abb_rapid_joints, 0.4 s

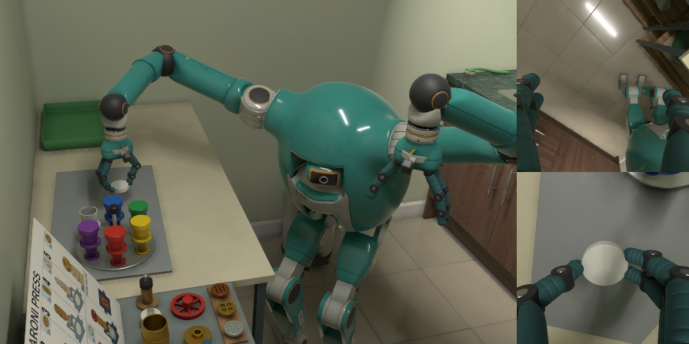R joints 99 111 -73 106 105 -82 40, 438 -472 848, -1 0 -100, 93 -36 -1, 41, tips 0 -29 145, 12 30 146, -12 30 146. L joints 155 92 -89 96 -62 115 -50, 446 341 1092, 0 0 -100, 0 -100 0, 126, tips 0 75 145, 12 -74 147, -12 -74 147. Torso joints 339. Base. Camera 1442 591 1692, -75 -45 -49, -54 84 5
T_ROB_R: MoveAbsJ [98.9,111.3,-73.2,106.2,104.6,-81.5,40.3], vmax, fine, tool0;
T_ROB_R: g_MoveTo 41.4;
T_ROB_R: Set_thumb [0.0,-28.9,144.6];
T_ROB_R: Set_index [11.5,29.6,145.9];
T_ROB_R: Set_middle [-11.5,29.8,146.2];
T_ROB_L: MoveAbsJ [155.0,92.2,-89.3,95.7,-62.1,114.9,-49.6], vmax, fine, tool0;
T_ROB_L: g_MoveTo 126.1;
T_ROB_L: Set_thumb [0.0,75.1,145.4];
T_ROB_L: Set_index [11.5,-74.1,146.5];
T_ROB_L: Set_middle [-11.5,-74.1,146.5];
Set_torso [338.6];
Set_base [0.0,0.0,0.0];

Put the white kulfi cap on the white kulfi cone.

T_ROB_R: MoveAbsJ [112.3,98.0,-74.8,91.1,103.5,-93.7,52.2], vmax, fine, tool0;
T_ROB_R: g_MoveTo 26.7;
T_ROB_R: Set_thumb [0.0,-9.0,138.6];
T_ROB_R: Set_index [11.5,12.4,142.1];
T_ROB_R: Set_middle [-11.5,11.6,142.3];
T_ROB_L: MoveAbsJ [155.0,92.2,-89.3,95.7,-62.1,114.8,-49.6], vmax, fine, tool0;
